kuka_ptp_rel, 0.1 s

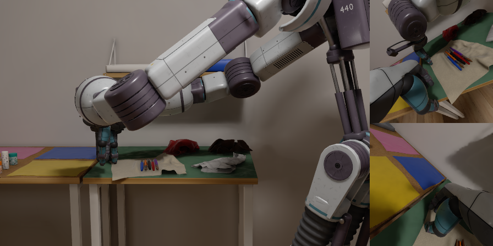R joints 68 -6 -68 47 10 -77 86, 833 146 782, 0 0 -100, 87 -50 0, 38, tips 21 29 153, 30 87 155, 6 87 155. L joints 39 50 -37 94 66 -53 -19, 679 308 828, 0 -1 -100, -76 65 -1, 45, tips 22 -26 153, 30 -90 155, 6 -91 155. Torso joints 540. Base. Camera -784 1398 1202, 69 -71 -14, -72 -70 -1

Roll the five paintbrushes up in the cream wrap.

R: PTP_REL {A1 -0.04, A2 -0.11, A3 -0.01, A4 -0.29, A5 -0.06, A6 0.21, A7 0.02}
R: GRIP(37.7)
